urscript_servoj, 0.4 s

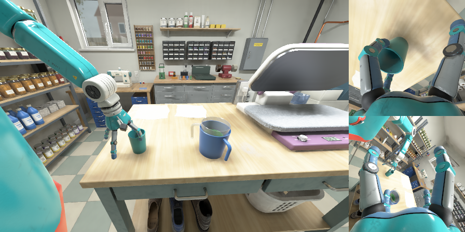R joints 45 26 -14 99 121 -80 37, 394 -54 1359, -35 93 -7, 93 36 10, 126, tips 0 -73 123, 72 0 123, 0 72 123, -72 0 123. L joints 46 95 -92 123 -123 37 -90, 293 449 981, 18 -4 -98, -81 -57 -12, 126, tips 0 92 111, 53 0 124, 0 -54 124, -92 0 111. Torso joints 654. Camera 144 61 1277, 66 59 -46, 67 -74 0
servoj([0.7913, 0.4549, -0.2356, 1.7236, 2.1190, -1.3902, 0.6456]) # right
rq_move(0) # right
set_thumb([0.000, -0.073, 0.123]) # right
set_index([0.072, 0.000, 0.123]) # right
set_middle([0.000, 0.072, 0.123]) # right
set_ring([-0.072, 0.000, 0.123]) # right
servoj([0.7978, 1.6566, -1.6114, 2.1472, -2.1529, 0.6445, -1.5709]) # left
rq_move(0) # left
set_thumb([0.000, 0.092, 0.111]) # left
set_index([0.053, 0.000, 0.124]) # left
set_middle([0.000, -0.054, 0.124]) # left
set_ring([-0.092, 0.000, 0.111]) # left
set_torso([0.654])

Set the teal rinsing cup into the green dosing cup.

servoj([0.7906, 0.4554, -0.2351, 1.7247, 2.1194, -1.3902, 0.6458]) # right
servoj([0.8424, 1.7154, -1.5890, 2.2039, -2.0745, 0.6871, -1.6163]) # left
rq_move(17) # left
set_thumb([0.000, 0.092, 0.110]) # left
set_index([0.036, 0.000, 0.124]) # left
set_middle([0.000, -0.036, 0.124]) # left
